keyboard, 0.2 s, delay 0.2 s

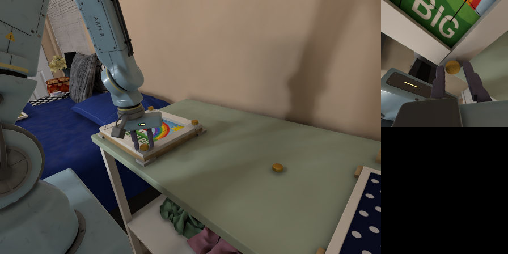R -177 287 527, 0 100 0, 99 0 10, 30. Base. Camera 341, -4 42 91, 100 10 0

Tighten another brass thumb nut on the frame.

> d5 s4 q24
